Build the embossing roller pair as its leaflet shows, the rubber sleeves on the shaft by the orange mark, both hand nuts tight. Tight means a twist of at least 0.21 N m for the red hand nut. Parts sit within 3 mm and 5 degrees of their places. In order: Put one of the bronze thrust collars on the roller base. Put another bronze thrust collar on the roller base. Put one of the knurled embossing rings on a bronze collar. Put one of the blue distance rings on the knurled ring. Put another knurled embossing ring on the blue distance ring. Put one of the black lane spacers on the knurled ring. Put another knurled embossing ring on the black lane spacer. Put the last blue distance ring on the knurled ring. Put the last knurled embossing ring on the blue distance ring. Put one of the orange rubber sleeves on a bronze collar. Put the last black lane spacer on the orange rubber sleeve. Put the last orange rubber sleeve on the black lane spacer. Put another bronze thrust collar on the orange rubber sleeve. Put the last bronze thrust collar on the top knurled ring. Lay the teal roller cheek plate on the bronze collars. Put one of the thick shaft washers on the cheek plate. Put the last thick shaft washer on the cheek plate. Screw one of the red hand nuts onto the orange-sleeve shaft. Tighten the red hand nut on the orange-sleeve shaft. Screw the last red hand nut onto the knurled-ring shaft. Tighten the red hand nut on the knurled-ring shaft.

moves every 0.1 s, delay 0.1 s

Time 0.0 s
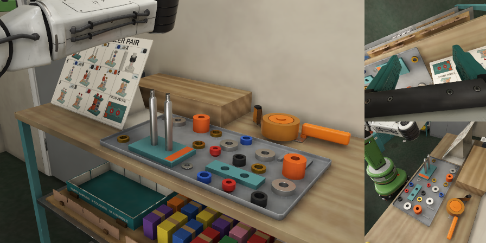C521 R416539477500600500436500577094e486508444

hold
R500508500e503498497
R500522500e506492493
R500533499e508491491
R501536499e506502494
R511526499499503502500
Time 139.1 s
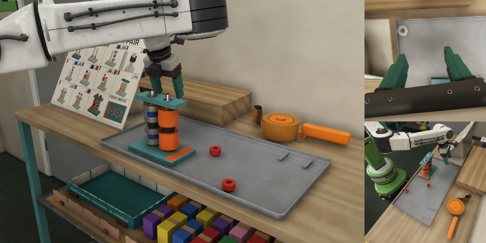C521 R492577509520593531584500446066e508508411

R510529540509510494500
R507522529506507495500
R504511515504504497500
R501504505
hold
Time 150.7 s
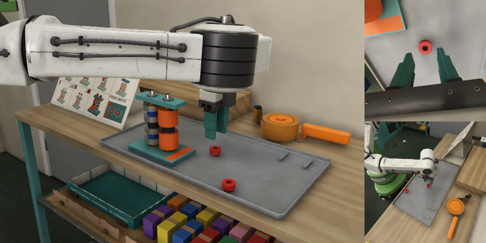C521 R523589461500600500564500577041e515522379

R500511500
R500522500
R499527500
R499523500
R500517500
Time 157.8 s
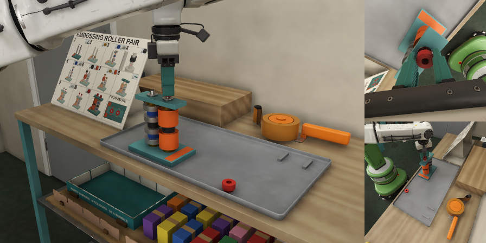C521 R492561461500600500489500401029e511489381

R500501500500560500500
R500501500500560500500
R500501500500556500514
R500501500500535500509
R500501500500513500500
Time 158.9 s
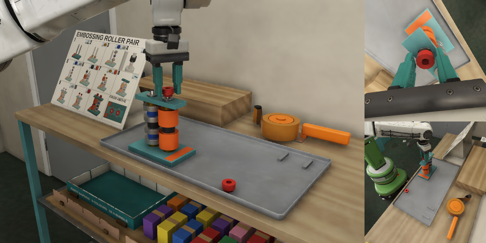C521 R492561461500600500407500463038e508482382

R499498500500450500500
R500499500500440500500
R501500499500439500500
R500500500500439500500
R500499500500439500500
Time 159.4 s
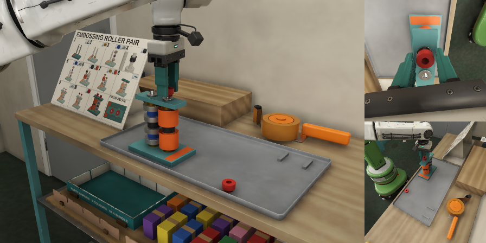C521 R492561461500600500472500404038e511489381

R500500500500439500500
R500500500500439500500
R500500500500439500500
R500499500500438500500
R500500499500439500500
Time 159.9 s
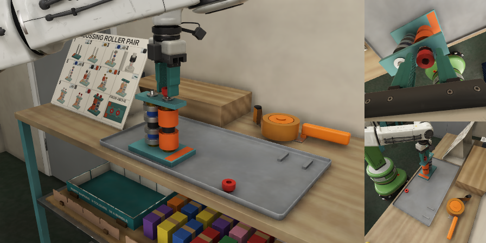C521 R492561461500600500566500425038e512494381

R499500500500439500500
R500500500500439500500
R500500500500439500500
R500499500501439500500
R500500500500438500500
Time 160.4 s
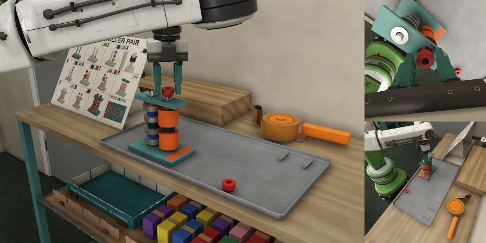C521 R492561461500600500593500537038e513501381

R500500500500438500500
R499500500500439500500
R500500499500439500500
R500499500500439500500
R500499500500439500500
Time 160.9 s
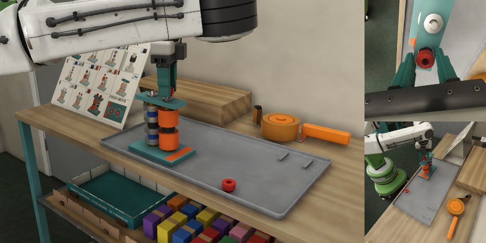C521 R492561461500600500506500600038e514505381

R499500500500439500500
R500500500500439500500
R500500500500438500500
R500500500500438500500
R500500500500443500481
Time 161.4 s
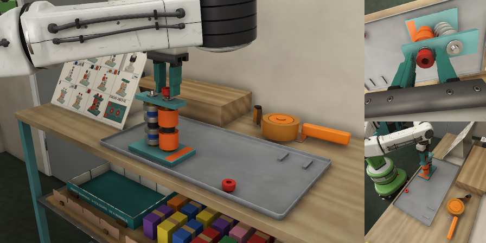C521 R492561461500600500413500549038e514508381

R500499500500464500500
R499499500500486500500
hold
hold
hold
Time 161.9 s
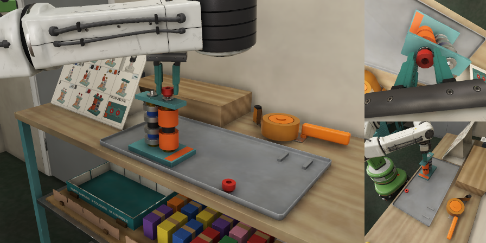C521 R492561461500600500400500507030e514509382

R500500499500504500500
R500500499500525500500e500501500
R500500499500548500500
R500500500500559500500
R500500500499561500500
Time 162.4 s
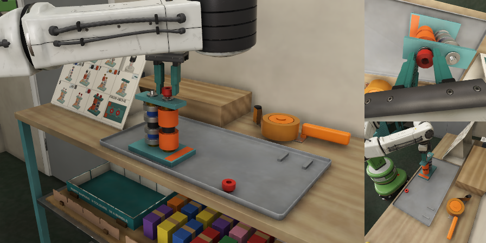C521 R492561461500600500414500551029e514508381

R499500500499561500500
R499500500500562500500
R500500500500562500500
R500500499499561500500
R500500500500561500500e499495501
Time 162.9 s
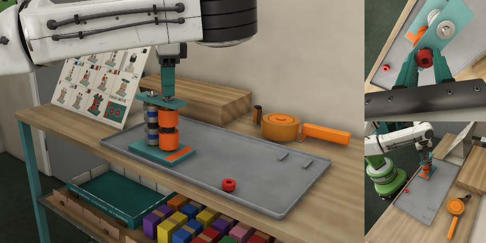C521 R492561461500600500509500600029e514504381

R499500500499561500500
R499500500499561500500
R499500500500562500500
R500500500500562500500
R500500500500561501500
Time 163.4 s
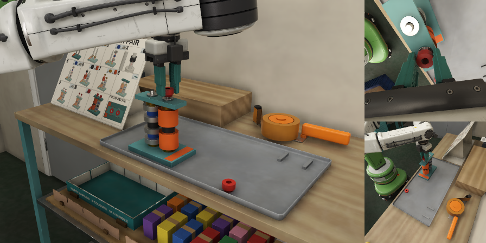C521 R492561461500600500594499535029e513500381

R500500500500561500500
R500500500500561500500
R500500500500561501500
R500500500500562501500
R500500500500562500500e498492500
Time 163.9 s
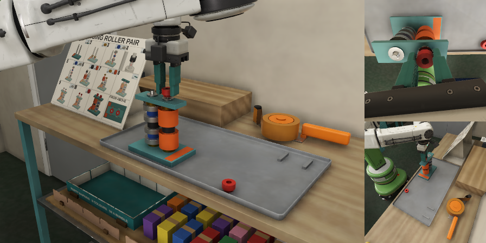C521 R492561461500600500573500432029e512494381

R500500500500561500500
R500500500500561500500
R500500500500561500500
R500500500500562500500
R500500500500562500500
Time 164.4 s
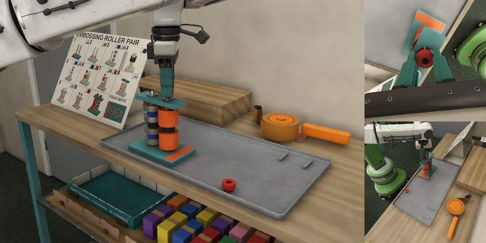C521 R492561461500600500470500405029e510488382

R500500500500561500500
R500500500500557500514
R500500500500537500509
hold
hold
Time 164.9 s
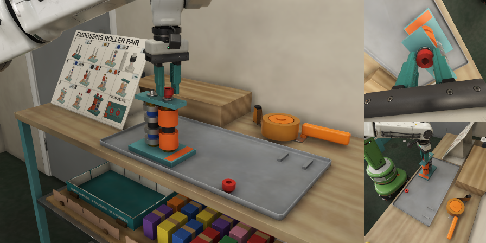C521 R492561461500600500408500462029e508483382

hold
hold
hold
hold
R500499499500475500500
R500499499500450500500
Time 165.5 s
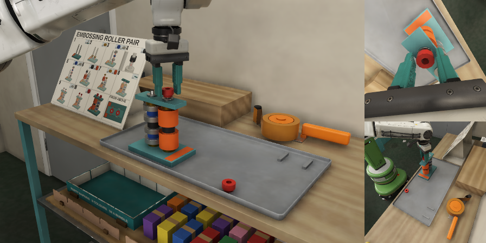C521 R492561461500600500413500451038e509483382

R500500500500440500500
R500500500500439500500e506518498
R500500500500439500500
R500500500500439500500
R500499500500439500500
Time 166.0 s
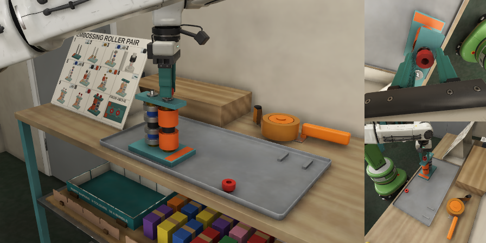C521 R492561461500600500505500400038e511492381

R500500500500439500500
R500500500501439500500
R499500500500439500500
R500499500500439500500
R500500500500438500500
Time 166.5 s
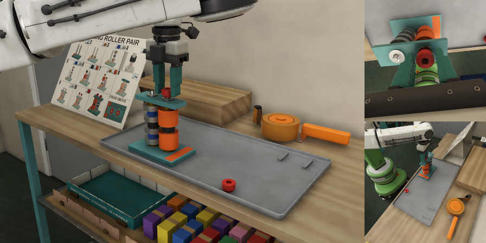C521 R492561461500600500592500461038e513498381

R500500499500439500500
R499499500500439500500
R500500500500439500500
R500500500500439500500
R500500500500439500500
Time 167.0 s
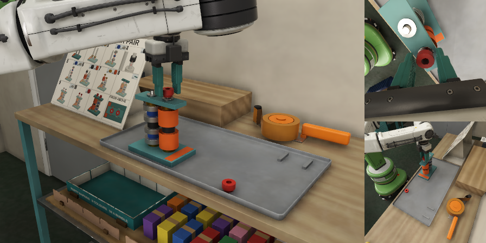C521 R492561461500600500575500566038e514502381

R500500500500438500500
R500500500500438500500
R499499500500439500500
R499499500500439500500
R500500500500439500500
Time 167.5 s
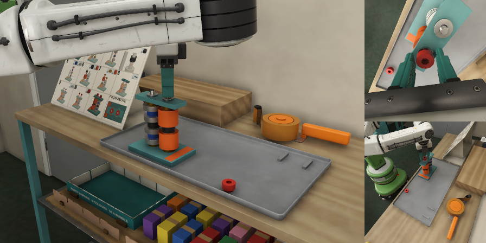C521 R492561461500600500473500596038e514506381

R500500500500439500500
R500500500500439500500
R500499500500438500500
R500499500500443500481
R500500499500464500500
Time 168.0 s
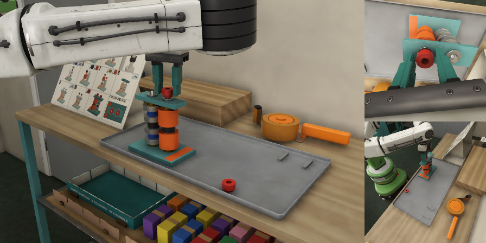C521 R492561461500600500404500529038e514508381

R500500499500486500500
hold
hold
hold
R500500500500504500500
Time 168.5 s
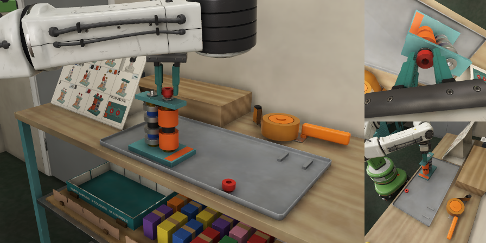C521 R492561461500600500400500508029e514509381

R500500500500525500500
R500500500500548500500e500499500
R500500500500559500500
R500500500499561500500
R500500500499561500500
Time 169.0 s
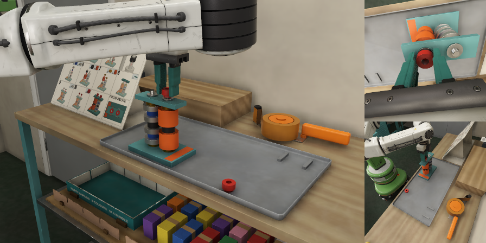C521 R492561461500600500436500577029e514508381

R500500500500561500500
R500500500500561500500
R500500500500562500500
R500500500500562500500
R500500500500561500500
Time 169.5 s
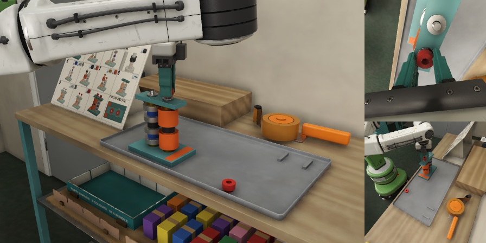C521 R492561461500600500531500595029e514505381

R500500500500561500500
R500500500500561500500e499495501
R500500499500561500500
R500499499500562500500
R500499499500562500500
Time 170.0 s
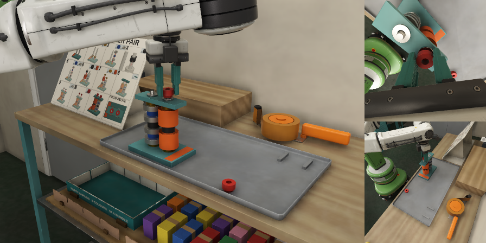C521 R492561461500600500599500514029e514501381

R500499500500561501500
R500499500500561501500
R499499500500561500500
R499499500500561500500
R499499500500562500500
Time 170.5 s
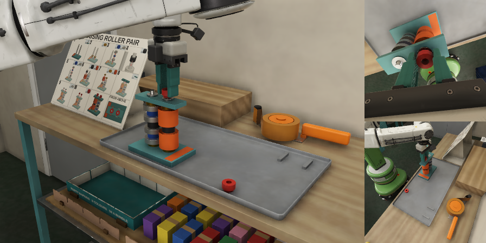C521 R492561461500600500546500411029e512494381

R500499499500562500500
R500499499500561500500e497490501
R500499500500561500500
R499499500500561500500
R499499500500561500500
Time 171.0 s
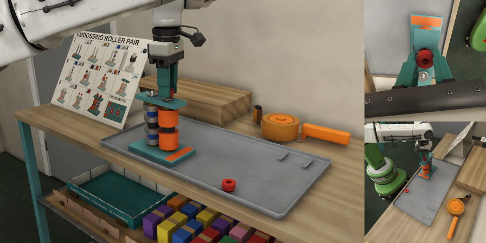C521 R492561461500600500440500420029e510488382

R500499500500557500514
R500499500500537500508
hold
hold
R500499500500500500500
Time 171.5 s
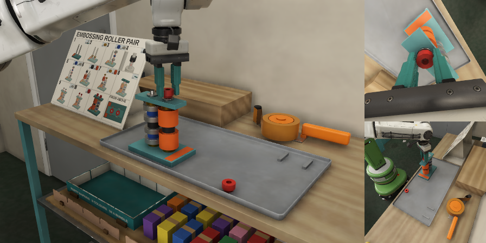C521 R492561461500600500407500463037e509484382

hold
hold
hold
R500500500500475500500
R499500500500450500500
R500500500500440500500
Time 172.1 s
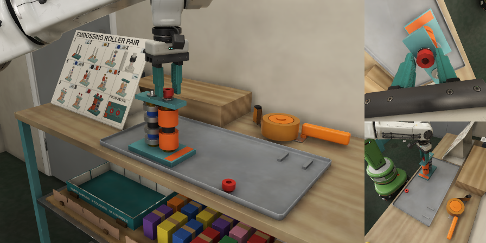C521 R492561461500600500418500442037e509485382

R500499500500439500500
R500499500500439500500
R500500499500439500500
R500500500501439500500
R500500500500438500500e504516499
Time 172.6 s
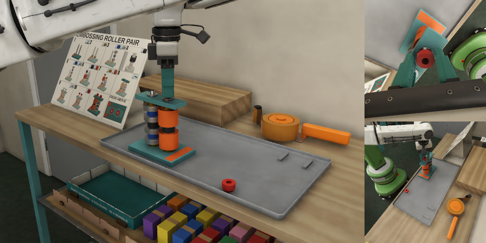C521 R492561461500600500527500404037e512493381

R500500500500438500500
R499500500500439500500
R500499500500439500500
R500500500500439500500
R500500500500439500500
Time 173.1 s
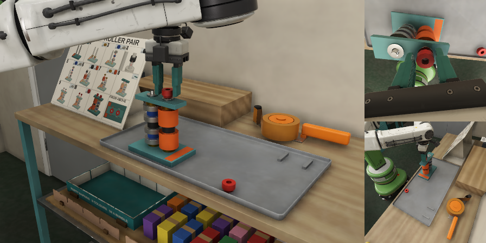C521 R492561461500600500598500483037e513500381

R499500500501439500500
R500499500500439500500
R500499499500439500500
R500500500500438500500
R500500499500438500500
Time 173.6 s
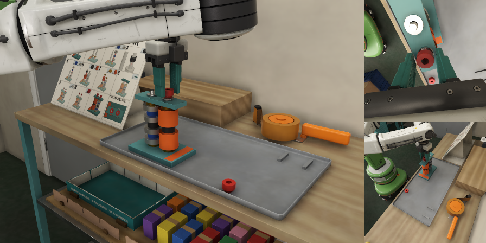C521 R492561461500600500558500581037e514504381

R500500500500439500500
R499500500500439500500
R499499500500439500500
R500499500500439500500
R500500500500439500500
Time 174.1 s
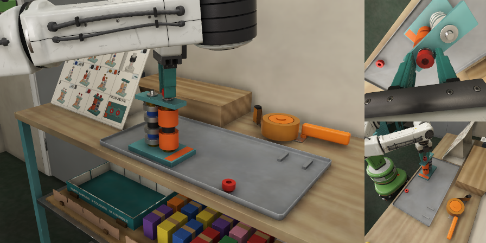C521 R492561461500600500453500588037e514507381

R500500500500439500500
R500500500500439500500
R500499500500443500481
R500500500500463500500
hold
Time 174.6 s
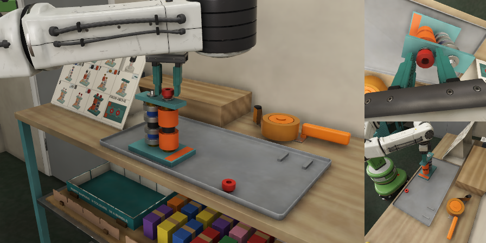C521 R492561461500600500400500510037e514509382

R500500500500498500500
hold
hold
hold
hold
R500499500500504500500
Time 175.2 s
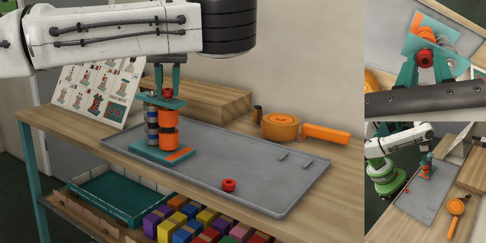C521 R492561461500600500400500508029e514509382

R500499500500525500500
R500499500500547500500e500499500
R500499500500559500500
R500499500500561500500
R500499500500561500500
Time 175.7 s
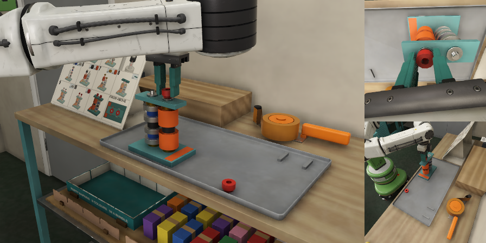C521 R492561461500600500428500569029e514508381

R500499500500561500500
R500499500500562500500
R500499500500562500500
R500499500500561500500
R500499500500561500500
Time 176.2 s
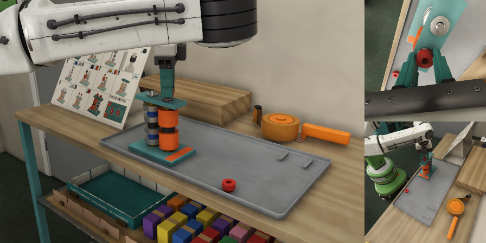C521 R492562461500600500531500595029e514504381

R500499500500561500500
R500499500500561501500
R500499500500562501500
R500499500500562500500e499495500
R500499500500561500500
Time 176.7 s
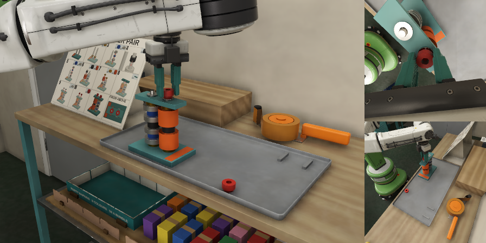C521 R492562461500600500599500514029e513501381

R500499500500561501500
R500499500500561501500
R500499500500562500500
R500499500500562500500
R500499500500561500500
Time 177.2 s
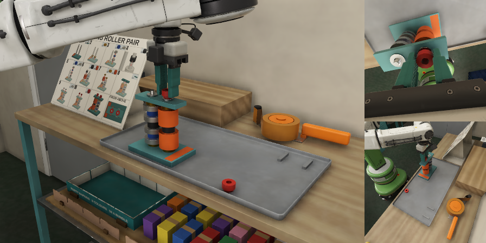C521 R492562461500600500555500417029e512495381

R500499500500561500500
R500499500500561500500
R500499500500561500500
R500499500500562500500
R500499500500562500500e497489500
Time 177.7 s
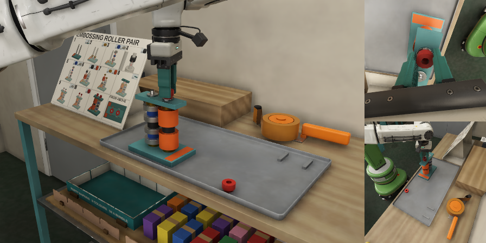C521 R492562461500600500449500414029e510488382

R500499500500557500514
R500499500500536500508
R500499500500514500500
hold
hold
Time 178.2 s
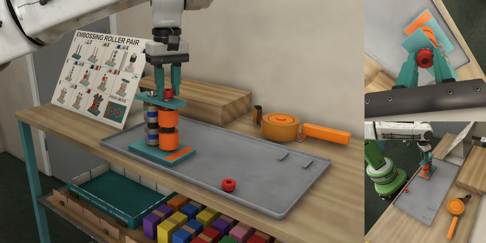C521 R492562461500600500407500464029e510486382

hold
hold
hold
hold
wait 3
R500500499500475500500
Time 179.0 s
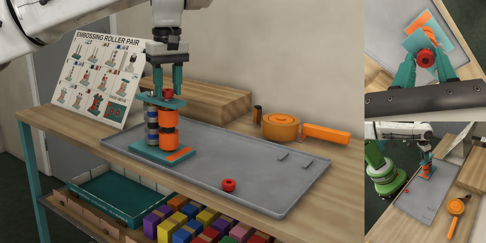C521 R492562461500600500407500463037e510486382

R500500499500450500500
R500500500500440500500
R500499500500439500500
R500499500500439500500
R500500500500439500500
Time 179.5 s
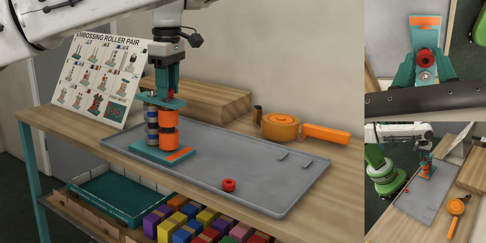C521 R492562461500600500472500404037e512492381

R499500500500439500500
R500500500501438500500
R500500500500438500500
R500500500500439500500
R499499500500439500500
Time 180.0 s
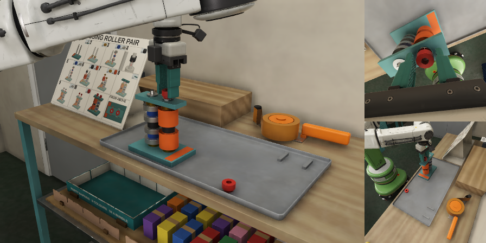C521 R492562461500600500574500433037e513498381

R500499499500439500500
R500500500500439500500
R500500500500439500500
R500500500500439500500
R500500499500439500500
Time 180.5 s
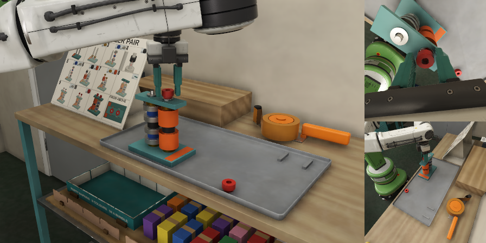C521 R492562461500600500593500537037e514502381

R500500500500439500500
R500499500500438500500e501510501
R499499500500438500500
R499500500500439501500
R500500500500439500500
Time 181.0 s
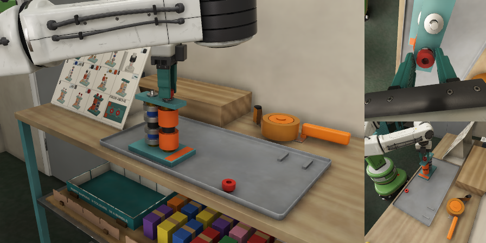C521 R492562461500600500506500600037e514507381

R500500500500439500500
R500499500500439500500
R500499500500439500500
R500500500500439500500
R500500500500442500481
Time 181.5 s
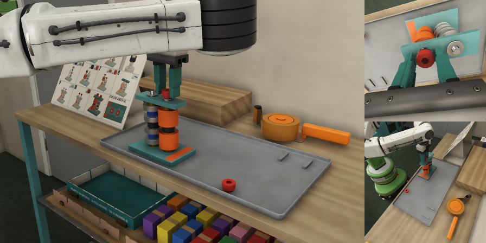C521 R492562461500600500413500549037e514509382

R500500500500463500500
hold
R499500500500498500500
hold
hold
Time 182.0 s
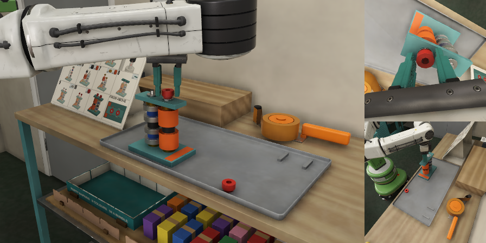C521 R492562461500600500400500508030e515510382

hold
hold
R500500500500504500500
R500500500500523500500
R500500500500544500500
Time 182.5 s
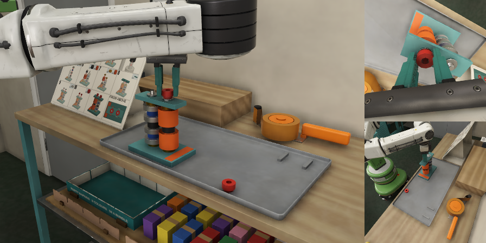C521 R492562461500600500401500513029e514509382

R500500500500554500500
R500500500500556500500e500497499
R500500500500557500500
R500500500500557500500
R500500500500557500500
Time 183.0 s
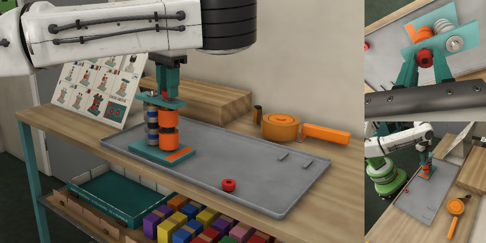C521 R492562461500600500457500590029e514507381

R500500500500557500500
R500500500500556500500
R500500500500556500500e500498499
R499500500500557500500
R499500500500557500500
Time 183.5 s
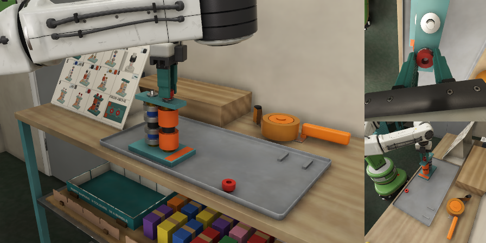C521 R492562461500600500555500583029e514505381

R500500500500557500500
R500500500500557500500
R500500500500557500500
R500500500500557501500
R500500500500558501500
